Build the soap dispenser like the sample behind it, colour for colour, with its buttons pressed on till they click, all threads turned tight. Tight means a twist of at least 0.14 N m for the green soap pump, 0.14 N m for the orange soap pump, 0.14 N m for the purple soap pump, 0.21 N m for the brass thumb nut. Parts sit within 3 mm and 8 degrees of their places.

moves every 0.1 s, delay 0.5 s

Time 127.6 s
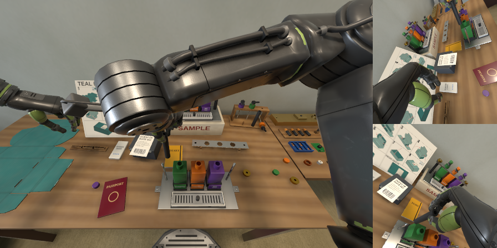C544 R483567307500600506505494600007t516536624i524558625m506559625r490543556l478542551e557511300 L401574323500600501412501453014t515468624i523439626m507439625r490460566l479461559e368552246 E500543

hold
R500501499501500499500
R500504499502500498500
R501504499
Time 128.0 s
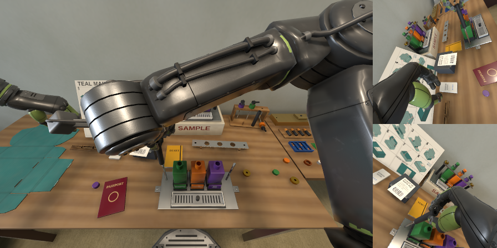C544 R480570304499600506501494600007t516536624i524558625m506559625r490543556l478542551e552512300 L401573323500600501412501453014t515468624i523439626m507439625r490460566l479461559e368552246 E500543

R501504499
R501506499
R501506499
R502504499
hold
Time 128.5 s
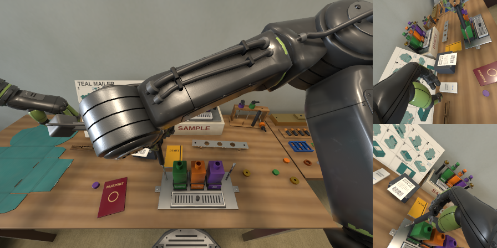C544 R480571304501600507501493600007t516536624i524558625m506559625r490543556l478542551e551512300 L401574323500600501412501453014t515468624i523439626m507439625r490460566l479461559e368552246 E500543

R501499499
hold
R501499499
R501504499
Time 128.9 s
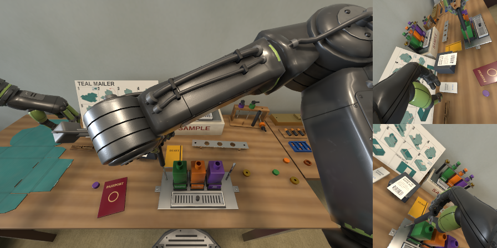C544 R480574305501600507501493600007t516536624i524558625m506559625r490543556l478542551e550513300 L401574323500600501412501453014t515468624i523439626m507439625r490460566l479461559e368552246 E500543

R501510499
R501513499
R501514499
R501515499
R501515499
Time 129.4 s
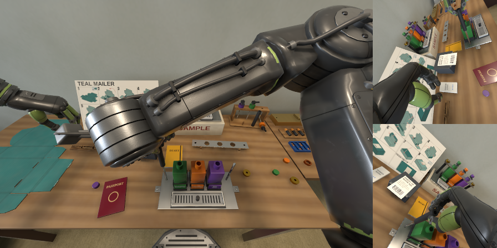C544 R480575305501600507501493600007t516536624i524558625m506559625r490543556l478542551e550513300 L401574323500600501412501453014t515468624i523439626m507439625r490460566l479461559e368552246 E500543

R502516498
R501515499e495514506
R501515499e496521509
R501515499e496521509
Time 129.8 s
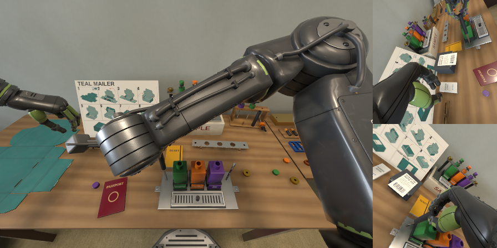C544 R480581305501600507501493600007t516536624i524558625m506559625r490543556l478542551e549516302 L401574323500600501412501453014t515468624i523439626m507439625r490460566l479461559e368552246 E500543

R501515499e496519508
R501515499e497522508
R501515499e496520506
R501515499e497520506
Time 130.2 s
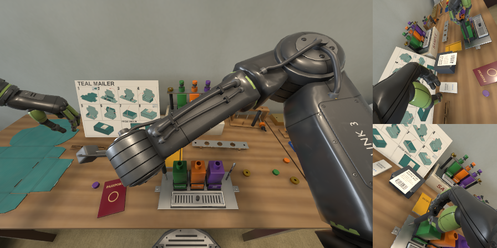C544 R480588305501600507501493600007t516536624i524558625m506559625r490543556l478542551e547520304 L401573323500600501412501453014t515468624i523439626m507439625r490460566l479461559e368552246 E500543

R501515499e497523506
R501515499e498520505
R501513499e497517503
R501511499e499514503
